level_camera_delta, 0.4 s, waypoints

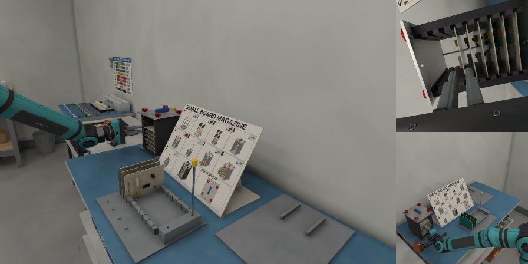R -265 337 1010, 85 0 52, 0 100 0, 13. Base. Camera 463, 1 32 95, 100 -4 0

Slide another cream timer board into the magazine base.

R461505388528497522505 B500500500
